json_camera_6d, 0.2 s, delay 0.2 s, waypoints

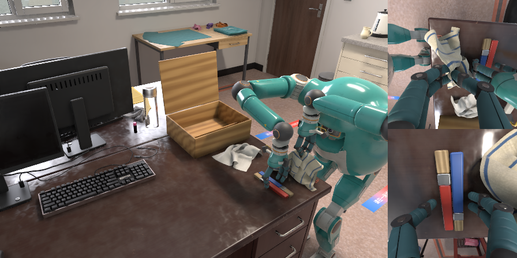R 323 211 1191, 0 86 51, 82 -29 49, 60, tips 0 -39 146, 12 38 147, -12 38 147. L 436 93 1186, -1 86 51, -83 28 -49, 0, tips 0 5 143, 12 -8 146, -12 -8 146. Base. Camera 810, 1 -86 -51
{"right": {"position": [0.323, 0.211, 1.191], "rotation": [-0.569, -0.424, 0.705, 0.822, -0.288, 0.491], "gripper": 0.060, "thumb": [0.000, -0.039, 0.146], "index": [0.012, 0.038, 0.147], "middle": [-0.012, 0.038, 0.147]}, "left": {"position": [0.436, 0.093, 1.186], "rotation": [0.561, 0.427, -0.709, -0.828, 0.277, -0.488], "gripper": 0.000, "thumb": [0.000, 0.005, 0.143], "index": [0.012, -0.008, 0.146], "middle": [-0.012, -0.008, 0.146]}, "base": [0.000, 0.000, 0.000]}

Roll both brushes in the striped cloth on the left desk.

{"right": {"position": [0.323, 0.216, 1.194], "rotation": [-0.570, -0.427, 0.702, 0.822, -0.284, 0.494], "gripper": 0.060, "thumb": [0.000, -0.039, 0.146], "index": [0.012, 0.038, 0.147], "middle": [-0.012, 0.039, 0.147]}, "left": {"position": [0.436, 0.093, 1.186], "rotation": [0.574, 0.425, -0.700, -0.819, 0.285, -0.498], "gripper": 0.000, "thumb": [0.000, -0.006, 0.138], "index": [0.012, 0.003, 0.141], "middle": [-0.012, 0.003, 0.141]}, "base": [0.000, 0.000, 0.000]}
